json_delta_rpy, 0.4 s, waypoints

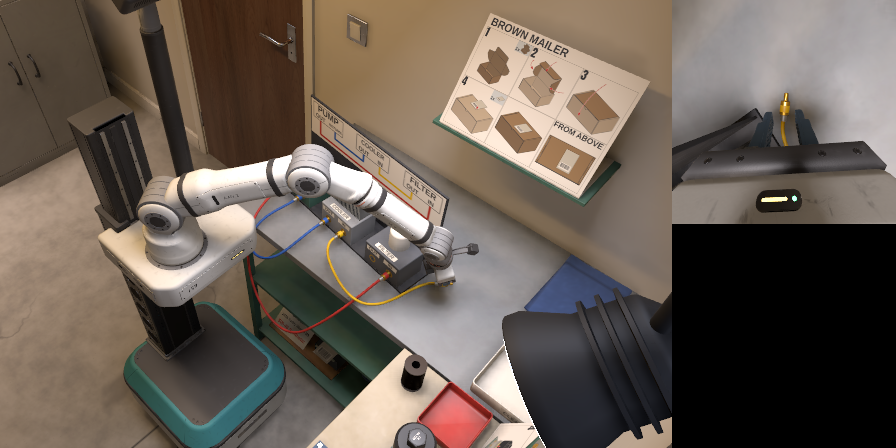R 615 480 66, 2 37 -93, 79 -57 -21, 31. Base. Camera 1033 -466 1374, -44 50 -75, 74 68 2

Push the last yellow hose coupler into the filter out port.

{"arm": {"position": {"x": 1.8, "y": 5.4, "z": -33.6}}, "base": {"forward": -0.1, "left": 0.0, "turn_left": 0.0}}
